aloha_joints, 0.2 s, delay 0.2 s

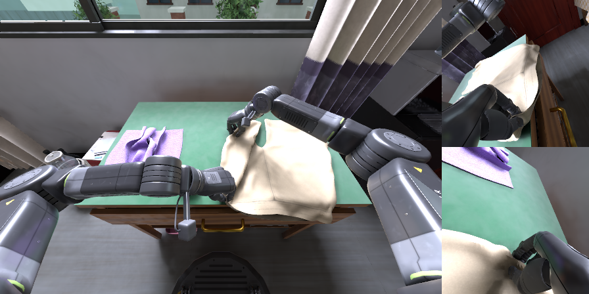R joints 90 26 -82 73 83 -58 -10, 632 -70 171, 0 -9 -100, 58 81 -8, 0, tips 16 45 120, 22 59 124, 5 61 124, -13 58 122, -27 60 109. L joints 74 38 -74 136 56 -65 27, 341 -9 195, 4 -10 -99, -36 93 -10, 0, tips 18 -47 123, 22 -58 128, 3 -49 126, -13 -47 122, -27 -49 109. Torso joints 169. Base. Head 0 39. Camera 170 0 631, 65 0 -76, 0 -100 0
[1.292, 0.655, -1.286, 2.376, 0.985, -1.140, 0.464, 0.00, 0.018, -0.047, 0.123, 0.022, -0.058, 0.128, 0.003, -0.049, 0.126, -0.013, -0.047, 0.122, -0.027, -0.049, 0.109, 1.576, 0.460, -1.427, 1.280, 1.447, -1.014, -0.179, 0.00, 0.016, 0.045, 0.120, 0.022, 0.059, 0.124, 0.005, 0.061, 0.124, -0.013, 0.058, 0.122, -0.027, 0.060, 0.109, 0.169, 0.000, 0.000, 0.000, 0.000, 0.680]

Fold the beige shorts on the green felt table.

[1.293, 0.654, -1.286, 2.375, 0.987, -1.140, 0.463, 0.00, 0.022, -0.087, 0.097, 0.018, -0.026, 0.112, 0.005, -0.035, 0.117, -0.013, -0.048, 0.122, -0.027, -0.049, 0.109, 1.571, 0.457, -1.431, 1.278, 1.445, -1.012, -0.180, 0.00, 0.021, 0.076, 0.101, 0.020, 0.038, 0.115, 0.005, 0.049, 0.120, -0.013, 0.056, 0.121, -0.028, 0.057, 0.109, 0.169, 0.000, 0.000, 0.000, 0.001, 0.680]
